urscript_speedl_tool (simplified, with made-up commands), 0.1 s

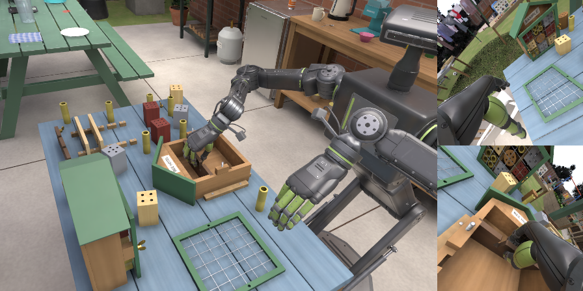R -16 710 850, -8 99 11, -87 -2 -49, 9, tips 15 35 124, 22 58 126, 3 59 125, -12 60 121, -19 34 60. L 207 504 468, 0 100 0, 88 0 48, 96, tips 15 12 123, 21 -106 124, 4 -106 125, -13 -107 122, -28 -104 102. Base. Camera 771, 5 60 80, 100 -8 0

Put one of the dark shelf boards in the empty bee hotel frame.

right: speedl(in_tool([0.007, 0.003, 0.002, 0.00, 0.00, 0.00]), a=5)
right: rq_move(168)
right: set_thumb([0.012, -0.019, -0.001])
right: set_index([-0.010, 0.005, -0.001])
right: set_middle([0.000, 0.000, 0.000])
right: set_ring([0.000, 0.009, -0.014])
right: set_little([0.000, 0.000, 0.000])
left: speedl(in_tool([0.000, 0.000, 0.000, 0.00, 0.00, 0.00]), a=5)
left: rq_move(0)
left: set_thumb([0.000, 0.000, 0.000])
left: set_index([0.000, 0.000, 0.000])
left: set_middle([0.000, 0.000, 0.000])
left: set_ring([0.000, 0.000, 0.000])
left: set_little([0.000, 0.000, 0.000])
set_base([0.000, 0.000, 0.00])
